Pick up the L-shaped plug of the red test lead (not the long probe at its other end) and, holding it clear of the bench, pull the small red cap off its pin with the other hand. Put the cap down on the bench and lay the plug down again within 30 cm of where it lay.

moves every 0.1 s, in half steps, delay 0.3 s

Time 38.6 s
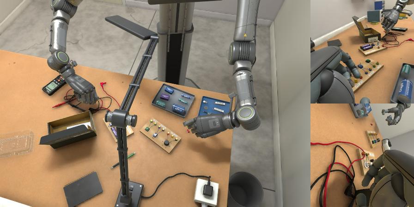C557 R410728394495587452597493478007t521538628i521574629m508551589r488548578l474547571e381663504 L538715364468585542592518534027t519476628i519413630m508448588r488452578l474453571e594675429

hold
hold
hold
hold
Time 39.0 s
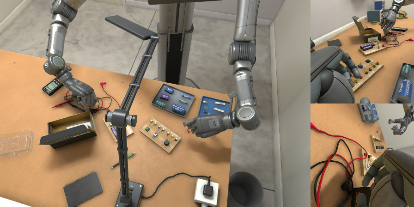C557 R409728391498586449599495489007t521538628i521574629m508551589r488548578l474547571e381664500 L538715364468585543592518534027t519476628i519413630m508448588r488452578l474453571e594675429

R506514497500502500500
R510528493500504500500
R513540490
R511540491499504501500
R508538494499504501500
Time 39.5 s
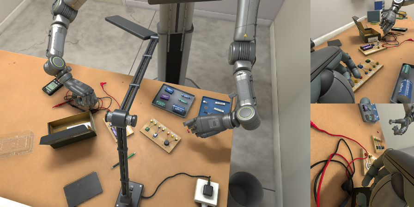C557 R410730391498586449599495488007t521538628i521574629m508551589r488548578l474547571e383666500 L538715364468585543592518534027t519476628i519413630m508448588r488452578l474453571e594675429

R504532498
R503526500
R500520503r500500501
R500520503t500502500i500499500
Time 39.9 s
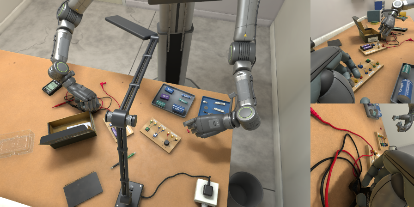C557 R411737389497585448599495486006t521538628i521574629m508551589r488548578l474547571e387671498 L538715364468585543592518534027t519476628i519413630m508448588r488452578l474453571e594675429

R500510500t501500501i501496501
Rt501499501
Ri501495500
Rt502502501i500497498m500500499r500500499
